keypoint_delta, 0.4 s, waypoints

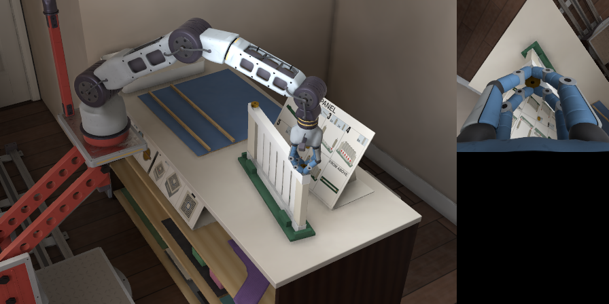R 222 1134 1503, 0 100 0, -97 0 24, 0, tips 19 -7 145, 18 4 145, -18 6 146, -18 -5 146. Base. Camera 1404, 0 58 81, 100 0 0

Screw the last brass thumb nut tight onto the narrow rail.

R500498500509499502490499499t500492500i500509501m500507500r500492500 B500500499
